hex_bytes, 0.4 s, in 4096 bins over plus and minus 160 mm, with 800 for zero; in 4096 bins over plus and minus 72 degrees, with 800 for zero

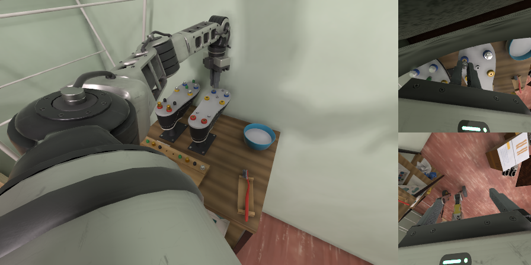R 431 268 -130, 0 100 0, 53 0 -85, 110. L 65 335 646, 0 100 0, 56 0 -83, 12. Base. Head 58 44. Camera 530, 0 69 72, 100 0 0

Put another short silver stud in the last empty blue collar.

8008008008008008000008018028BC800800800FFF800800800800800
